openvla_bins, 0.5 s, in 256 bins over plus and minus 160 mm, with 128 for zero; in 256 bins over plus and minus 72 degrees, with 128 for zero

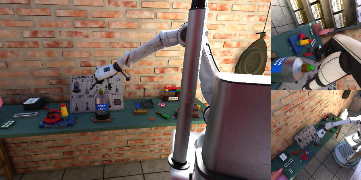R -240 -14 1071, -32 60 73, -91 1 -41, 78, tips 22 -1 179, 20 135 180, 9 62 101, -14 58 87, -30 56 78. Base. Camera 586, 1 -94 -33

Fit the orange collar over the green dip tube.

128 124 127 128 128 128 161 128 136 128 128 124 127 128 128 133 128 128 129 128 128 130 128 128 128
